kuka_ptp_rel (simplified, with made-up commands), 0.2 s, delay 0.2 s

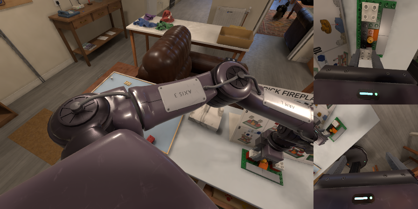R joints -22 141 33 102 -77 43 138, 471 -304 352, 3 -1 -100, -10 -100 1, 110. L joints 91 -10 -116 47 -70 17 88, 565 -41 52, 0 0 -100, -88 -47 -1, 30. Torso joints 765. Base. Head 54 50. Camera 102 59 631, 37 52 -77, 81 -59 0

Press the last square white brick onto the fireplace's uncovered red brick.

R: PTP_REL {A1 -0.22, A2 0.15, A3 -0.02, A4 -0.26, A5 0.07, A6 0.05, A7 -0.09}
L: PTP_REL {A1 -1.22, A2 -0.72, A3 -0.68, A4 -1.61, A5 0.68, A6 -0.02, A7 -0.50}
L: GRIP(0.0)
